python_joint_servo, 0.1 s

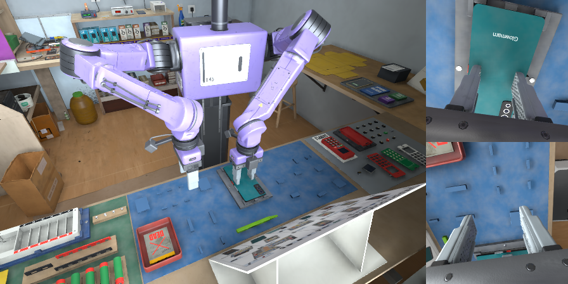R joints 117 51 58 107 76 90 105, 487 -228 117, 1 0 -100, -99 -13 0, 61. L joints 119 -7 43 86 -31 -58 86, 465 -40 33, 1 0 -100, -12 99 0, 44. Torso joints 729. Base. Camera 954 -294 618, -75 22 -62, 28 96 0
right.servo_j([2.041, 0.897, 1.012, 1.869, 1.332, 1.575, 1.836])
right.gripper.move(0.061)
left.servo_j([2.078, -0.129, 0.746, 1.503, -0.538, -1.008, 1.505])
left.gripper.move(0.044)
torso.move(0.729)
base.move(0.000, 0.000, 0.000)

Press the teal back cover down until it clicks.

right.servo_j([2.037, 0.889, 1.013, 1.852, 1.338, 1.577, 1.825])
left.servo_j([2.053, -0.138, 0.735, 1.486, -0.545, -0.998, 1.498])
torso.move(0.728)
